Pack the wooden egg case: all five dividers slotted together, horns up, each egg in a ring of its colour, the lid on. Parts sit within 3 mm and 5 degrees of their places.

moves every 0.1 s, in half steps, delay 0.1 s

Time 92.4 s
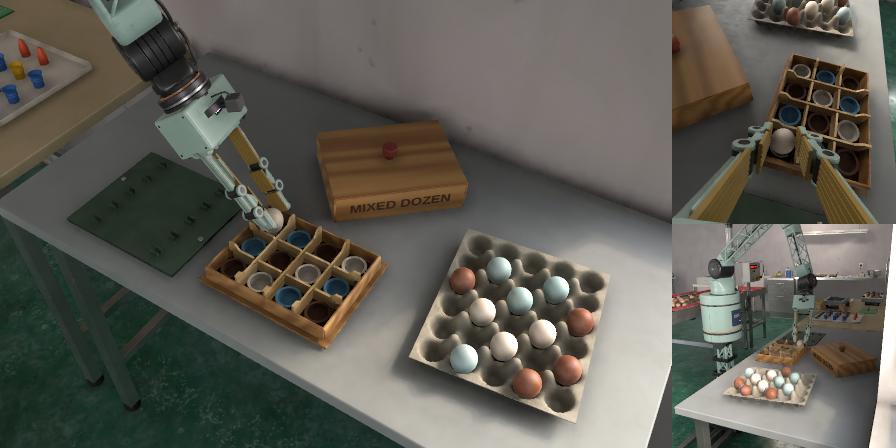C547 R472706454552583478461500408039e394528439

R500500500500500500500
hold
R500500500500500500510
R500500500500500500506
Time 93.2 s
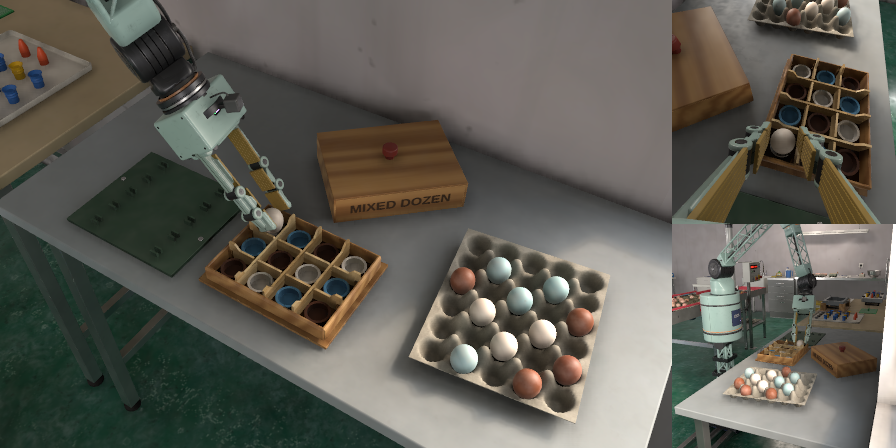C547 R472706454552583479461500408045e394528439

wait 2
R500484500
R502466499
R518446492
R543438482499502503505
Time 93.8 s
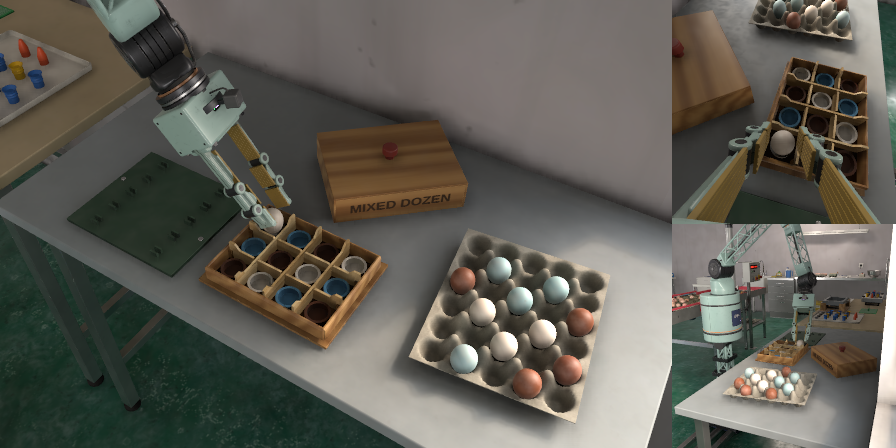C547 R472702454552583479461500408045e392525437

R577452470
R600474461
R616492457
R617496454501502497500
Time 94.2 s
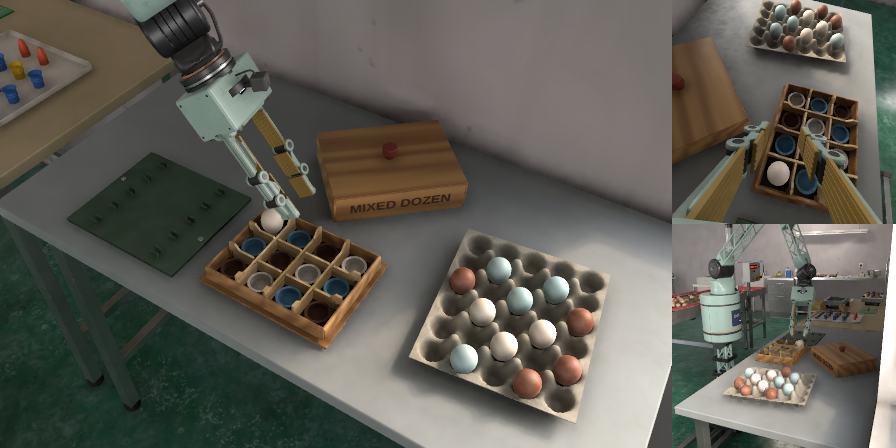C547 R487693449550583478461499408050e397521428

R618498453
R619502455
R619500455
R618500453
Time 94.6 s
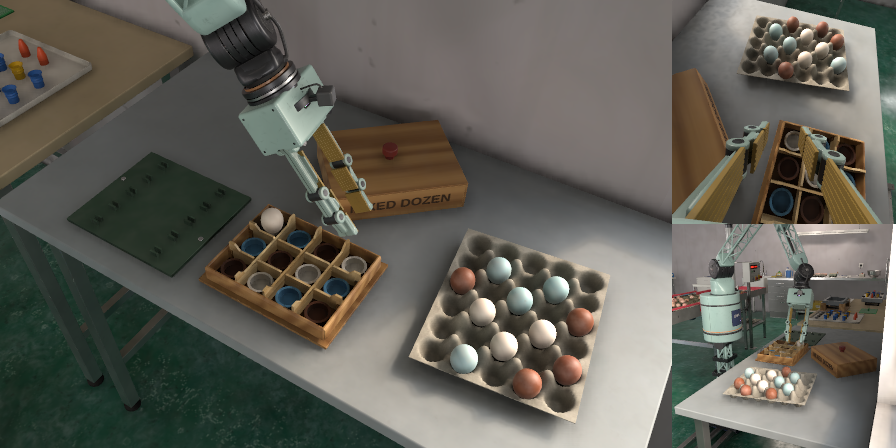C547 R511692439549584477459499409050e409528419

R620500452
R618502453500500496500
R615506455
R606514460501500495500
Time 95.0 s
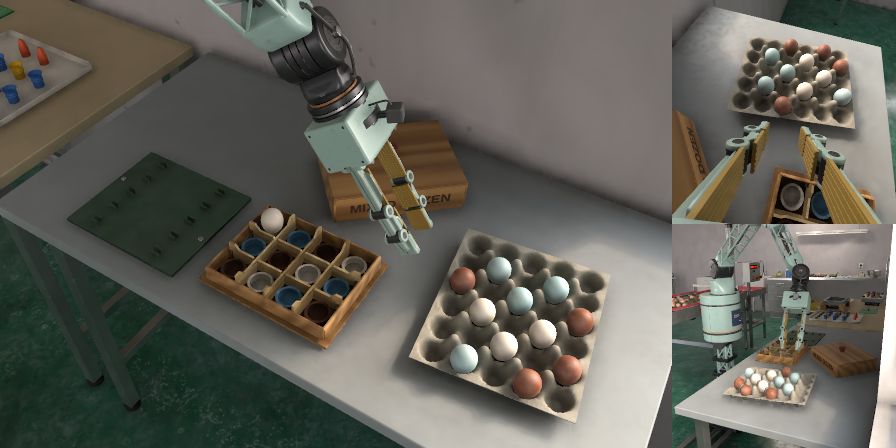C547 R536692429549584477459499409050e421537410

R585520468
R557524479
R530520488499500494500
R511510496
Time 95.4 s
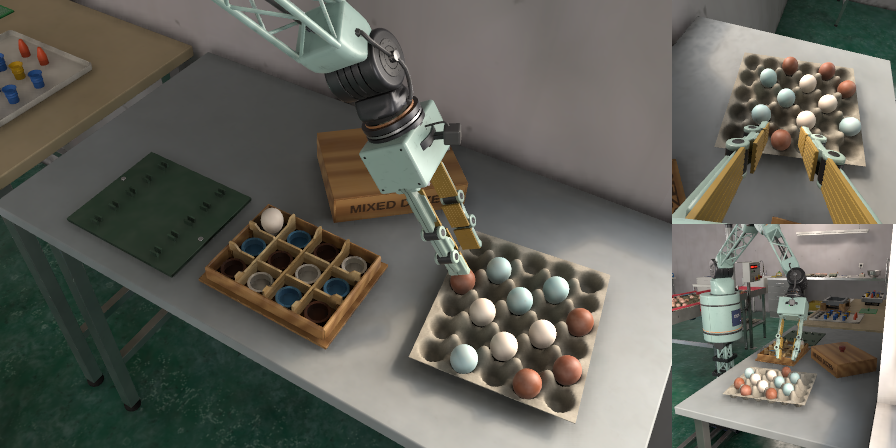C547 R552696423549584477458499409050e431548405

hold
R498502501
hold
hold
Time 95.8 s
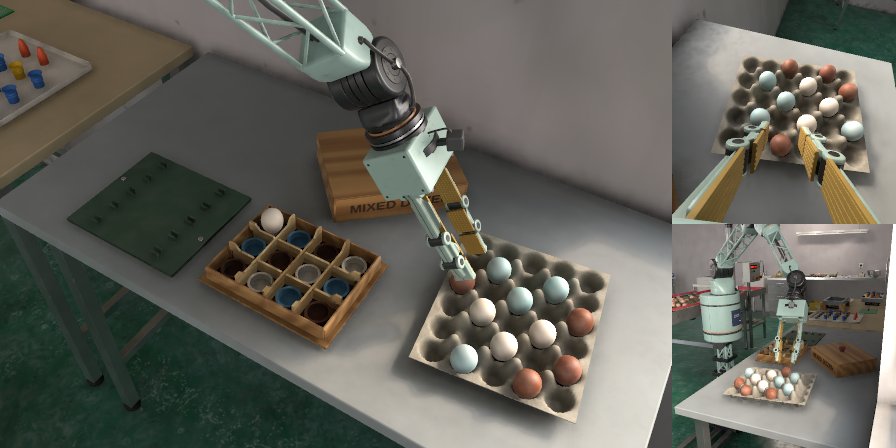C547 R555698422550583477458500409050e431549405

R501508502
R501516502
R501530502
R501536502
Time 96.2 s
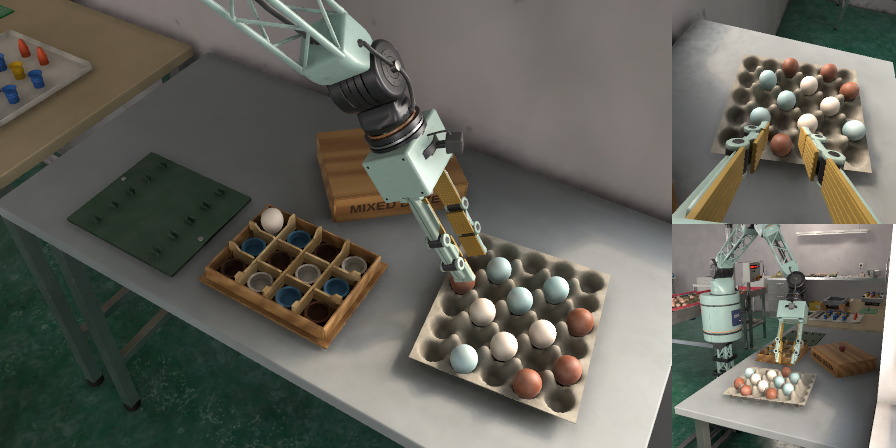C547 R555699422551583477458500409050e432550406

R501534502
R500528500
R499516498
R500510500
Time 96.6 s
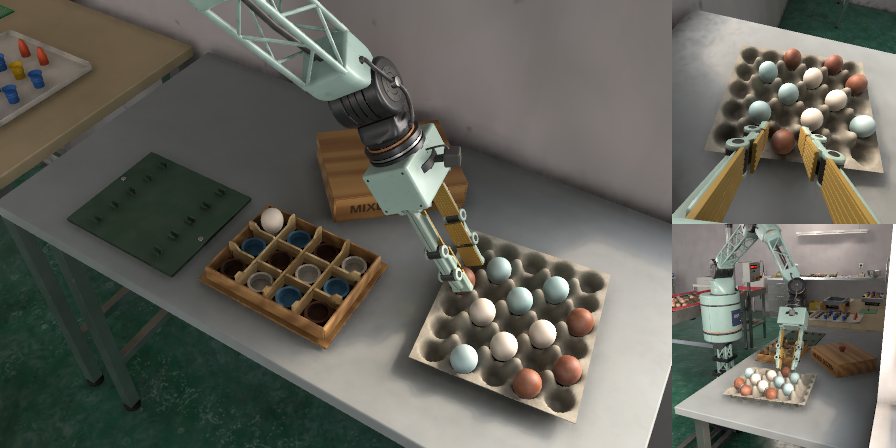C547 R555706423551583476458500409050e434555407

R500502500
hold
R500500500500498500486
hold
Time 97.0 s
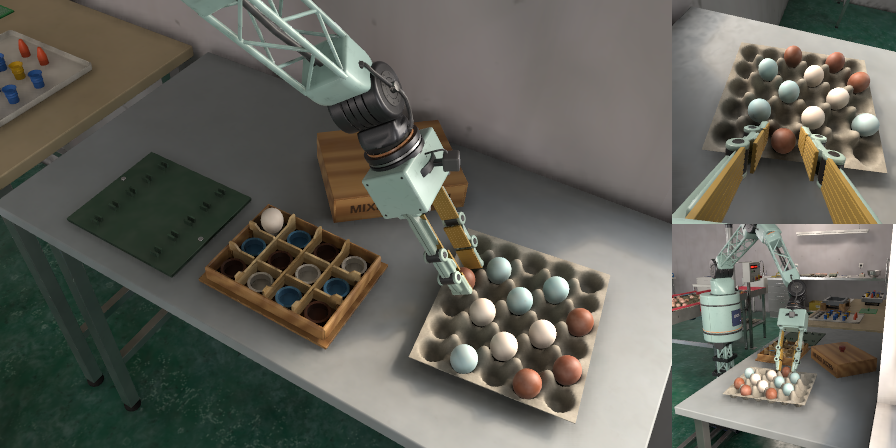C547 R555707423551583477458500409050e434556407

hold
hold
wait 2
R500500500500500500495
hold
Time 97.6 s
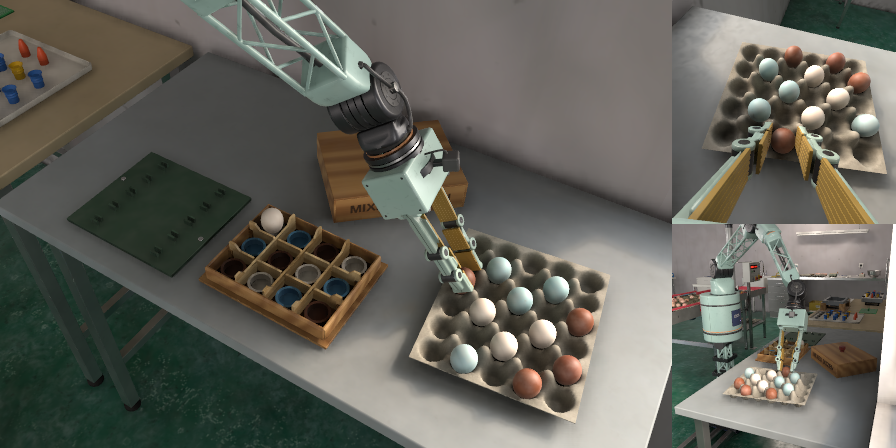C547 R555707422551583477459500409039e434556407

hold
R500482500
R497462499
R487430501
R473418501501502502500
R442426503501504502500
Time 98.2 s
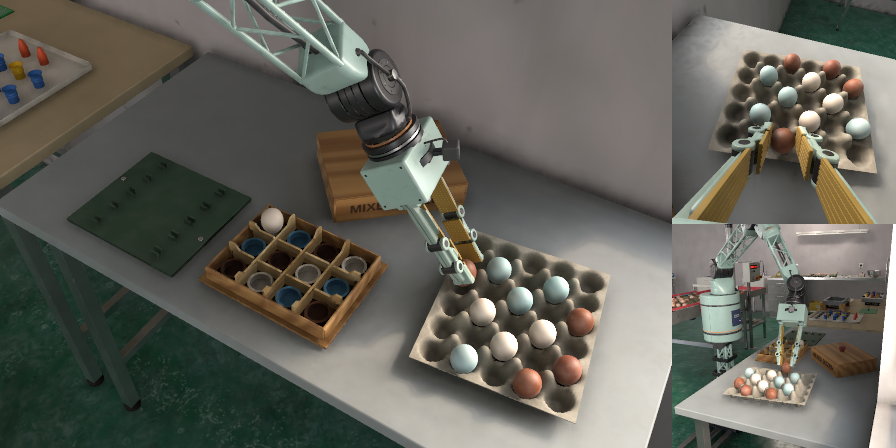C547 R554700423552583477459500409039e431550406

R412448507498504501500
R389476508498506501500
R378492508
R375502507498506504500
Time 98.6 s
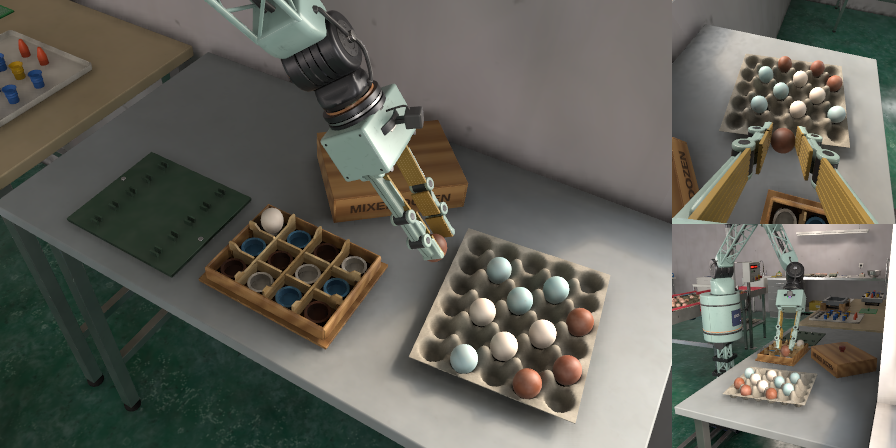C547 R537688424552582477458502409039e421533407

R375502507497508506500
R375502507497508506500
R375502507499508505500
R375504507
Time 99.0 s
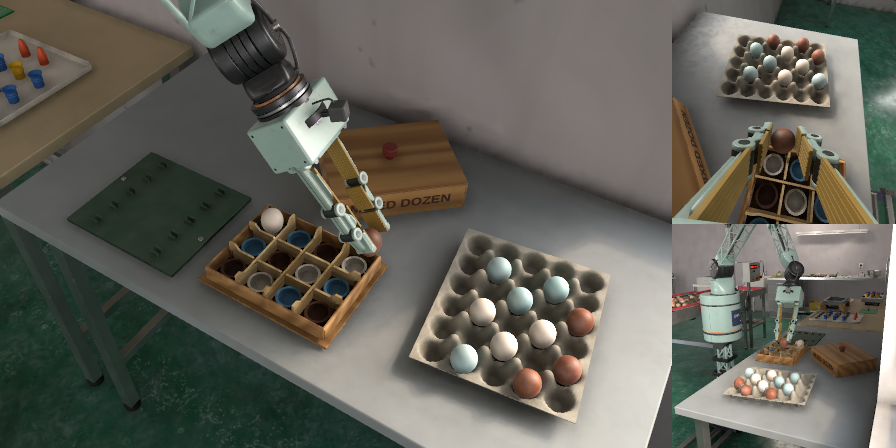C547 R511688426552582476455502411039e409522412

R373502508498506504500
R375504507498508504500
R375504507
R377506506499506505500
